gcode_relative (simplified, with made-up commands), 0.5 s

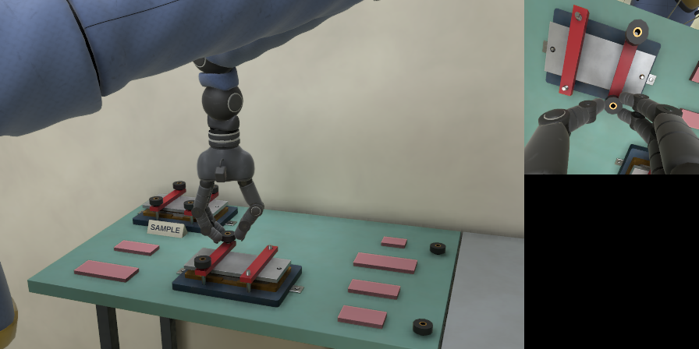R 663 60 877, 0 0 -100, -66 75 -1, 21, tips 0 -23 176, 15 22 177, -15 21 177. Base. Camera -56 -875 1376, 62 72 -31, 75 -66 -2

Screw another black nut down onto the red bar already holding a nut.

G91 G1 X-2.7 Y0.4 Z-0.5 A0.3 B-0.3 C-52.1 S6.7
